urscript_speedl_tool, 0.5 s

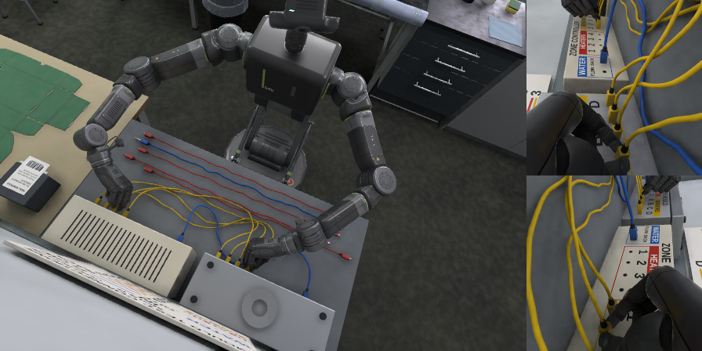R -360 893 278, -22 71 -67, 92 -8 -38, 0, tips 16 37 124, 16 57 125, 7 45 63, -10 43 57, -22 41 52. L 61 895 103, -38 69 -61, 91 17 -37, 0, tips 16 -37 124, 16 -57 125, 6 -45 64, -10 -43 57, -22 -42 51. Base. Camera 951, 11 90 41, 99 -12 0

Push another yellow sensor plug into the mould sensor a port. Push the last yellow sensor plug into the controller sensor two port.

speedl(in_tool([-0.012, -0.003, 0.014, 0.00, 0.00, 0.00]), a=5) # right
rq_move(255) # right
set_thumb([0.000, 0.000, 0.000]) # right
set_index([0.000, 0.000, 0.000]) # right
set_middle([0.000, 0.000, 0.000]) # right
set_ring([0.000, 0.000, 0.000]) # right
set_little([0.000, 0.000, 0.000]) # right
speedl(in_tool([-0.016, 0.004, 0.013, 0.00, 0.00, 0.00]), a=5) # left
rq_move(255) # left
set_thumb([0.000, 0.000, 0.000]) # left
set_index([0.000, 0.000, 0.000]) # left
set_middle([0.000, 0.000, -0.002]) # left
set_ring([0.000, 0.000, 0.000]) # left
set_little([0.000, 0.000, 0.000]) # left
set_base([0.000, 0.000, 0.000])
